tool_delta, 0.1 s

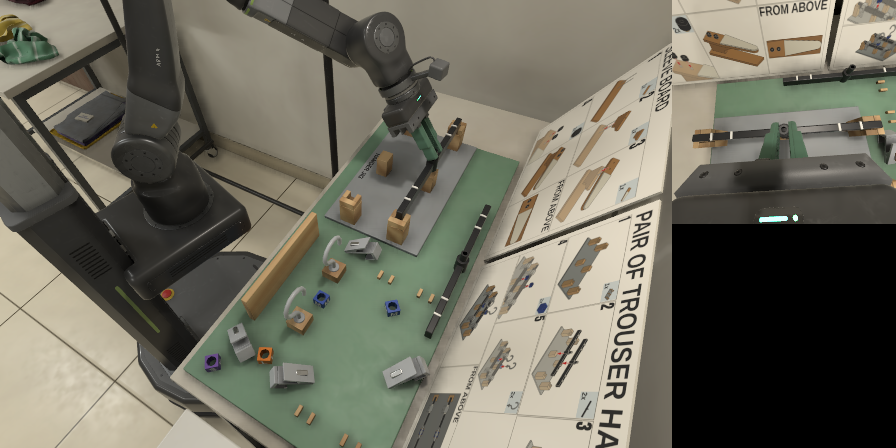R 160 512 581, 49 82 -29, -51 0 -86, 12. Base. Camera 630, -4 78 62, 100 5 0

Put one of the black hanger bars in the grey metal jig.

R495500506500500500488 B500500500
